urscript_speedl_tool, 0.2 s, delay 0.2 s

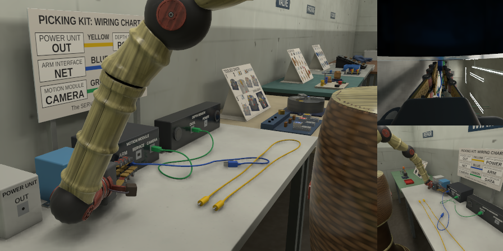R -164 354 919, 23 8 97, 2 -100 8, 13. Base. Camera 405, 0 25 97, 100 -1 0

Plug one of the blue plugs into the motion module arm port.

speedl(in_tool([-0.002, 0.002, -0.001, 0.00, 0.00, 0.00]), a=5)
rq_move(200)
set_base([0.000, 0.000, 0.00])
